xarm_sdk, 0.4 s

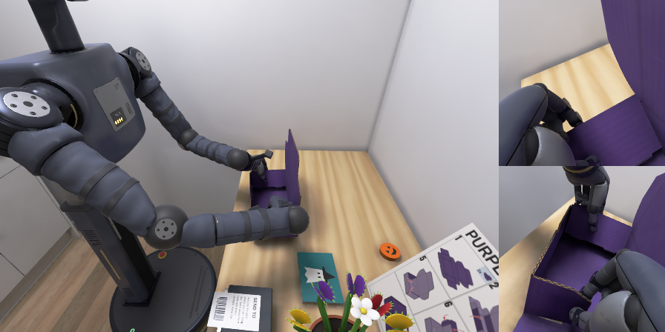R 533 -43 44, -28 24 -93, 6 97 23, 0, tips 15 42 123, 17 53 124, 6 45 63, -10 43 56, -22 42 50. L 525 173 62, 37 10 -92, -8 -99 -14, 16, tips 15 -25 124, 16 -67 125, 6 -44 71, -10 -41 61, -22 -40 56. Base. Camera 520 -613 660, -6 82 -57, 100 5 -4
right.set_servo_cartesian([532.9, -43.3, 43.5, 165.8, -16.6, -179.2])
right.set_gripper_position(0)
right.move_thumb(14.8, 41.6, 122.5)
right.move_index(16.7, 53.0, 124.1)
right.move_middle(6.2, 45.3, 62.9)
right.move_ring(-10.1, 43.2, 55.8)
right.move_little(-22.0, 42.0, 50.2)
left.set_servo_cartesian([525.3, 173.2, 61.9, -171.3, -21.1, -8.0])
left.set_gripper_position(141)
left.move_thumb(14.9, -24.6, 124.1)
left.move_index(15.6, -67.4, 124.8)
left.move_middle(6.3, -43.5, 70.7)
left.move_ring(-10.0, -41.4, 61.4)
left.move_little(-21.5, -39.9, 56.2)
base.move(0.0, 0.0, 0.0)

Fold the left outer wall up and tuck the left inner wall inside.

right.set_servo_cartesian([529.3, -45.2, 31.3, 166.4, -18.6, -179.3])
right.move_thumb(18.6, 64.9, 111.6)
right.move_index(21.8, 29.0, 111.3)
right.move_middle(6.2, 45.3, 62.7)
right.move_ring(-10.2, 43.3, 55.8)
right.move_little(-21.7, 42.1, 50.4)
left.set_servo_cartesian([530.0, 177.6, 57.2, -173.2, -23.4, -10.1])
left.set_gripper_position(0)
left.move_thumb(15.9, -32.6, 122.1)
left.move_index(15.4, -62.5, 124.0)
left.move_middle(6.3, -43.5, 71.5)
left.move_ring(-10.0, -41.2, 62.1)
left.move_little(-21.2, -39.9, 56.2)
